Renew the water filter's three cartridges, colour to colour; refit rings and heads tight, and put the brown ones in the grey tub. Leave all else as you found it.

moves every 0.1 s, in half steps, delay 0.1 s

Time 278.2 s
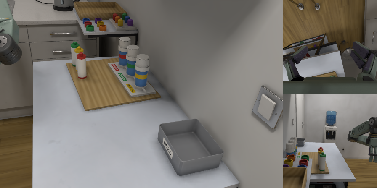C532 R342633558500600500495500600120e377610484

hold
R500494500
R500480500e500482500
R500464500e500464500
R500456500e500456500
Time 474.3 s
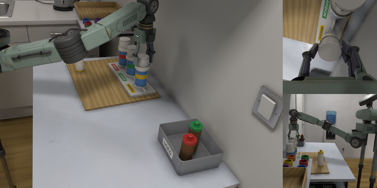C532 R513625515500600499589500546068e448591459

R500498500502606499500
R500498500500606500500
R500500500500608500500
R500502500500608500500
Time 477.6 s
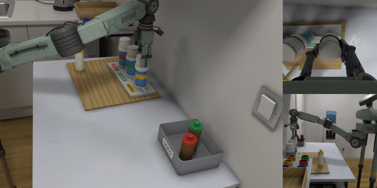C532 R513624515500600500555500417056e446587459

R500500500500394500500
R500500500500394500500
R500500500500392500500
R500500500500392500500
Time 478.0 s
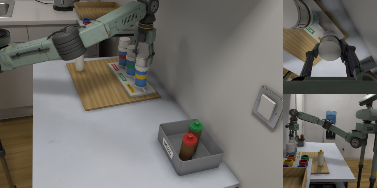C532 R513624515500600500600500493056e447590459

R498500501500392500500
R498500501500392500500
R498500501500394500500
R498500501500392500500
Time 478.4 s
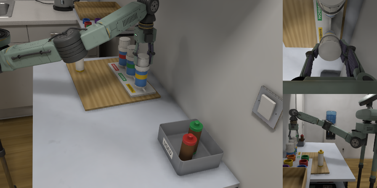C532 R513624515500600500574500568056e448592459

R498500501500394500500
R498500501500394500500
R498500501500392500500
R498500501500390500500
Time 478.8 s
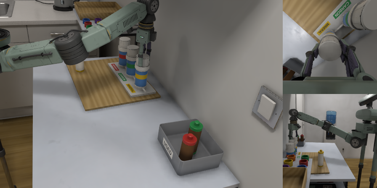C532 R513624515500600500512500599056e449593460

R498500501500402500500
R498500501500438500500
R498500501500476500500
hold
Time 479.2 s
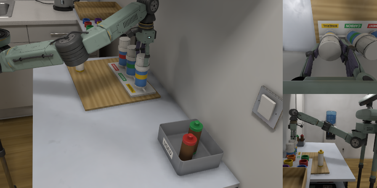C532 R513624515500600500456500590056e449594460

hold
R498500501500500500512
hold
hold
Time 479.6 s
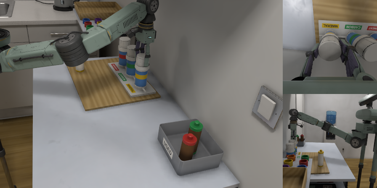C532 R513624515500600500455500589059e449594460

hold
R500500500500508500500
R500500500500546500500
R499500498500586500500
